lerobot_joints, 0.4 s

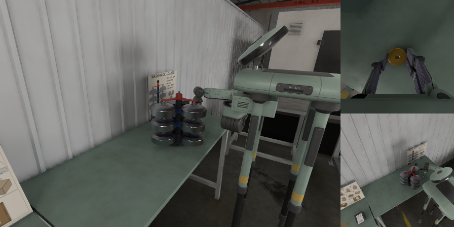R joints 98 98 -75 133 -73 92 -9, 529 -161 27, 4 4 -100, 71 -71 0, 46. Torso joints 602. Base. Camera 18 1050 568, 49 -81 -33, -85 -52 2
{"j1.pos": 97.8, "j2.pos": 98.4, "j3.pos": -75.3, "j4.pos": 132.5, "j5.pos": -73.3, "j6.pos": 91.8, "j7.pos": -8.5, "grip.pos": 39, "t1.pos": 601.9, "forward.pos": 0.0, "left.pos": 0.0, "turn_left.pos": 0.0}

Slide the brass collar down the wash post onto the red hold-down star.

{"j1.pos": 98.9, "j2.pos": 101.6, "j3.pos": -60.6, "j4.pos": 129.6, "j5.pos": -60.6, "j6.pos": 96.5, "j7.pos": -12.0, "grip.pos": 28, "t1.pos": 602.0, "forward.pos": 0.0, "left.pos": -0.1, "turn_left.pos": 0.0}
